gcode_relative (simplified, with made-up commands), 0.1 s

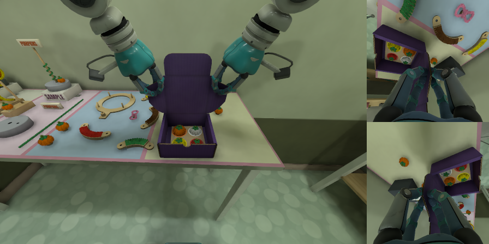R 486 -104 940, 28 28 -92, -32 93 19, 11, tips 0 -15 124, 7 0 124, 0 10 123, -11 0 123. L 486 82 936, 29 -28 -91, 32 93 -19, 5, tips 0 9 123, 8 0 123, 0 -10 124, -7 0 123. Base. Head 0 40. Camera 162 0 1090, 76 0 -64, 0 -100 0

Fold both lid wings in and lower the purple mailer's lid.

T1 G91 G1 X-2.0 Y1.0 Z0.2 A0.2 B0.7 C-3.6 S0.0
T1 M100 (thumb) 0.0 4.8 -2.9
T1 M100 (index) -6.6 0.0 -4.7
T1 M100 (middle) 0.0 -7.1 -5.1
T1 M100 (ring) 6.6 0.0 -4.2
T2 G91 G1 X-2.3 Y-0.9 Z0.2 A-0.2 B0.7 C3.4 S0.0
